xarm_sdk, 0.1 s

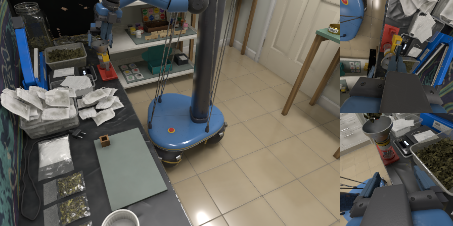R 457 33 72, -3 85 -53, 100 3 1, 94. L 384 210 196, 34 1 -94, 83 47 31, 6. Base. Camera 164 1178 595, -5 -75 -66, -100 6 1
right.set_servo_cartesian([457.2, 33.3, 71.6, 179.4, -57.8, 92.4])
right.set_gripper_position(850)
left.set_servo_cartesian([384.2, 210.2, 195.9, 162.0, 8.5, 116.6])
left.set_gripper_position(59)
base.move(0.0, 0.0, 0.0)

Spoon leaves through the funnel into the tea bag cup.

left.set_servo_cartesian([385.8, 207.8, 201.3, 156.7, 1.7, 112.6])
left.set_gripper_position(0)
base.move(-0.1, 0.1, 0.0)
